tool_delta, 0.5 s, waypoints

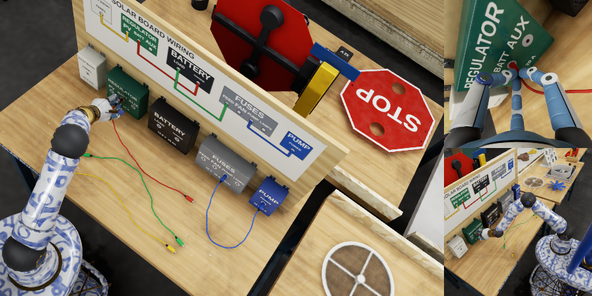R -117 1439 932, 44 57 69, -29 82 -49, 6, tips 0 -10 145, 9 5 146, -12 4 147. Base. Camera 1523, 18 86 47, 98 -21 0

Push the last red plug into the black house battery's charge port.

R500501499500500500525t500486501i511507500m490508499 B500500500
